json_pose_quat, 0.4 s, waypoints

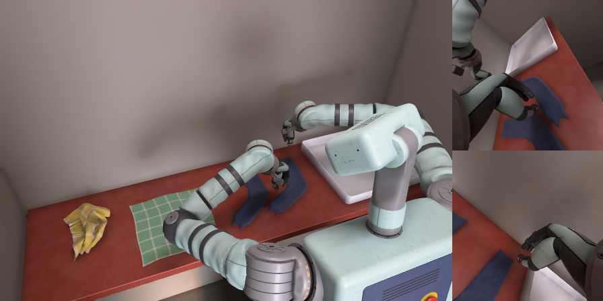R 656 -127 112, 0 0 -100, 99 -12 0, 14, tips 14 29 103, 18 53 104, 4 58 105. L 462 10 111, 0 0 -100, -45 89 0, 15, tips 13 -28 103, 18 -54 104, 4 -58 105. Base. Camera -272 462 947, 73 -27 -63, -36 -93 -1
{"right": {"position": [0.656, -0.127, 0.112], "rotation": [0.000, -0.750, -0.662, 0.001], "gripper": 0.014, "thumb": [0.014, 0.029, 0.103], "index": [0.018, 0.053, 0.104], "middle": [0.004, 0.058, 0.105]}, "left": {"position": [0.462, 0.010, 0.111], "rotation": [0.000, -0.230, 0.973, 0.000], "gripper": 0.015, "thumb": [0.013, -0.028, 0.103], "index": [0.018, -0.054, 0.104], "middle": [0.004, -0.058, 0.105]}, "base": [0.000, 0.000, 0.000]}

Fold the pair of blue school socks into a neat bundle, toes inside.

{"right": {"position": [0.656, -0.125, 0.112], "gripper": 0.027, "thumb": [0.012, 0.019, 0.104], "index": [0.018, 0.059, 0.105], "middle": [0.004, 0.060, 0.105]}, "left": {"position": [0.461, 0.011, 0.113], "gripper": 0.028, "thumb": [0.012, -0.019, 0.104], "index": [0.018, -0.060, 0.105], "middle": [0.004, -0.060, 0.105]}}
